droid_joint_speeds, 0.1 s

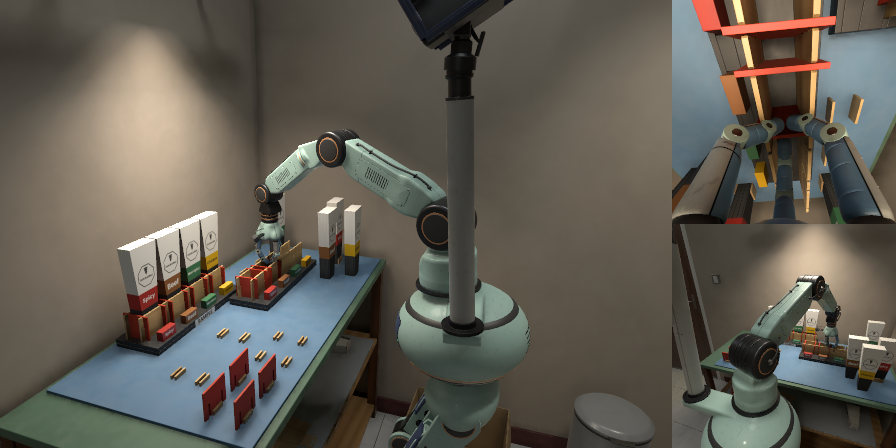R joints 19 54 67 0 51 16, 596 -223 102, 2 -4 -100, 82 -58 4, 12, tips 0 -9 146, 12 5 147, -18 11 145. Torso joints 303. Base. Camera -100 1114 693, 31 -91 -29, -95 -32 1

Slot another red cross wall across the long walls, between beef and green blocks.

[0.00, 0.00, 0.00, 0.00, 0.00, 0.00, 0.85, 0.000, -0.021, 0.010, -0.019, -0.005, 0.006, 0.000, 0.000, 0.000, 0.000, 0.000, 0.000, 0.00]
